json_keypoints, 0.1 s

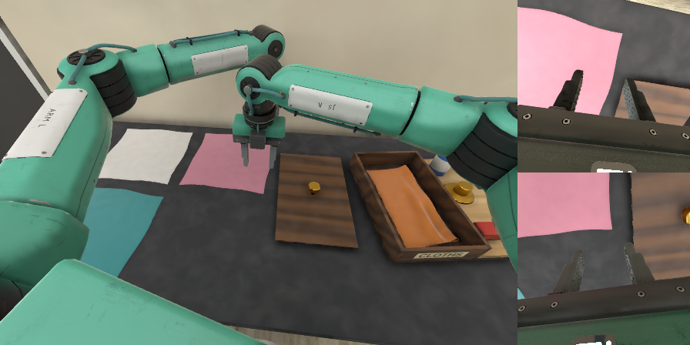R 528 175 119, -1 1 -100, 25 -97 -1, 52. L 721 224 117, 1 0 -100, 24 -97 0, 53. Base. Head 20 46. Camera 132 30 518, 65 24 -72, 34 -94 0
{"right": {"points": [529.3, 173.4, 238.6, 519.2, 209.7, 119.1, 537.3, 139.7, 118.2]}, "left": {"points": [719.9, 224.2, 237.2, 729.3, 188.4, 117.4, 711.7, 259.1, 117.0]}, "base": [0.0, 0.0, 0.000], "head": [0.350, 0.800]}

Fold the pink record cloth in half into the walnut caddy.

{"right": {"points": [529.5, 173.3, 238.5, 519.4, 209.7, 119.0, 537.5, 139.7, 118.0]}, "left": {"points": [719.9, 223.8, 237.3, 729.4, 188.1, 117.4, 711.8, 258.8, 117.1]}, "base": [-12.1, 50.6, 0.000]}
